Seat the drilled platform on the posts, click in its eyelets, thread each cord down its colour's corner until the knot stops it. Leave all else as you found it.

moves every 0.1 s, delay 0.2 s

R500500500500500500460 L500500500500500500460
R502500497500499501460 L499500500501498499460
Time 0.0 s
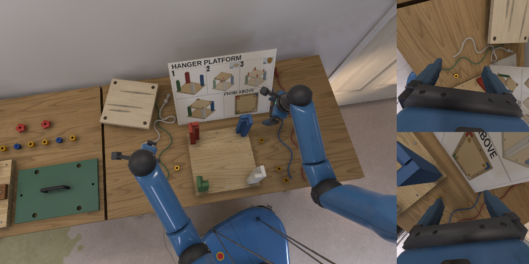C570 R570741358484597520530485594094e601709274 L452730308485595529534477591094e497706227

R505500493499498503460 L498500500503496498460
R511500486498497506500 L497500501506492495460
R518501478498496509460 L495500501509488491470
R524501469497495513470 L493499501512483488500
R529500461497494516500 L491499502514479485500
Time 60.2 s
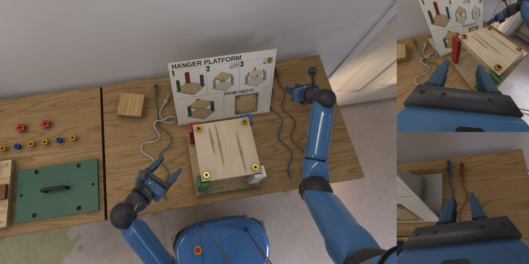C570 R600749391484577562597499525032e595716277 L476719300550547573582500443064e486730200

B523474500
B516482500
B508490500
hold
hold
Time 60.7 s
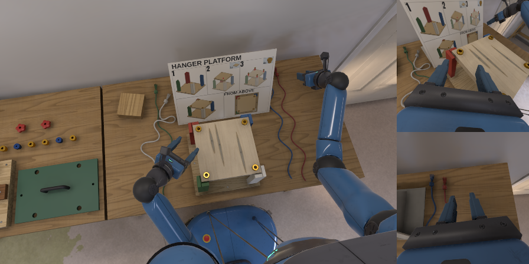C570 R615750408484577562597500525032e609716293 L491719318550547572582500443064e499730216

hold
hold
hold
hold
hold
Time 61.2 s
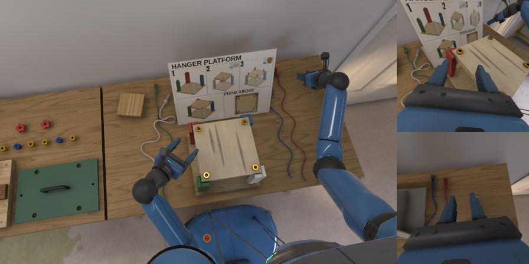C570 R614749407484577562597500525032e609716293 L490719317550547573582500443064e500730217

hold
R498499499
R494501502
R489505507 L499500500
R479510513499500500500 L498500500
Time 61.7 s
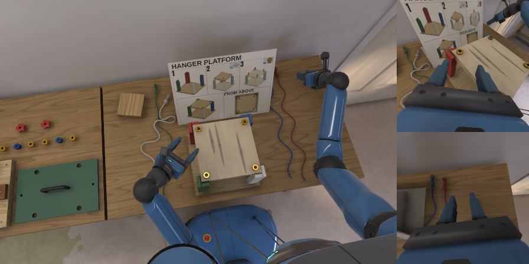C570 R614750408484577562597500525032e609716294 L490719317550547573582500443064e500730217

R469513517
R464513517499500500500 L499499499
R465512515498500500500 L498499499500501500500
R474509511
R484506507
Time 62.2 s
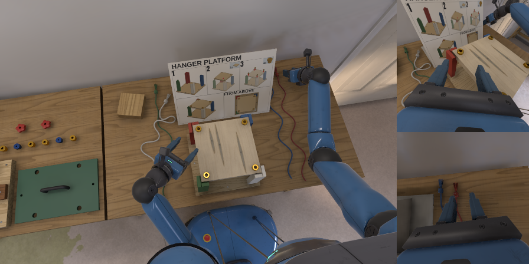C570 R599756416484578560597500525032e604712300 L490719317550547572582500443064e500730217

R493503503
R498499501500500499500 L501499499
hold
hold
R500504501
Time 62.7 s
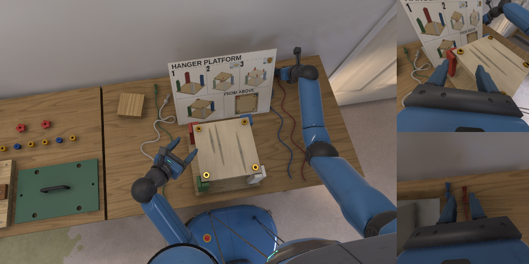C570 R593758419485579560597500525032e601708304 L490719317551547572582500442064e500730217

R500508503500501501500
R500513505
R500518507500501500500
R499518507500501500500
R499516505500501500500
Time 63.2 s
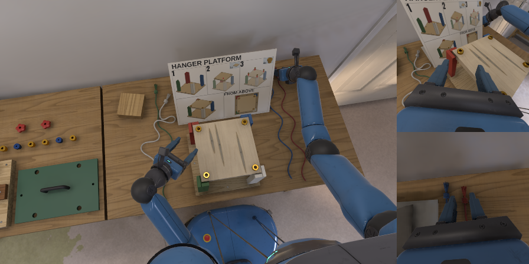C570 R593762420485579560597500525032e601707306 L489719317551547572582500443064e500730217

R499511503
R499507501
hold
R500500500
R500500500500500500480
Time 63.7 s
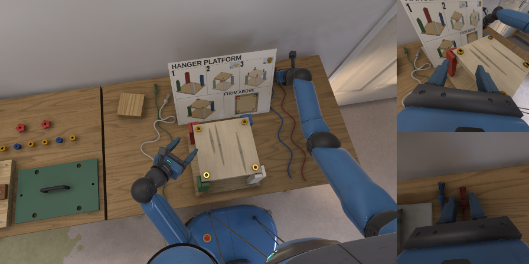C570 R592770423485579560597500523032e600702311 L489719317551547572582500443064e500730217

hold
hold
hold
hold
hold
hold
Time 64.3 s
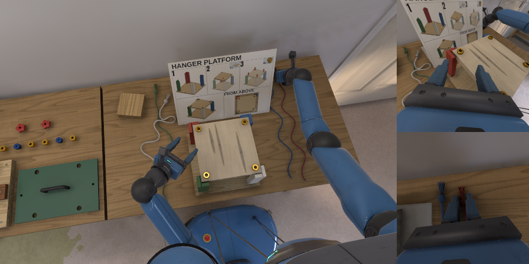C570 R592770423485579560597500523019e600701311 L489719317551547572582500443064e500730217

hold
R500498500500500500496
R500497500501500501500
R501495499502500501500
R501492499503500501500
R501488499504501502500
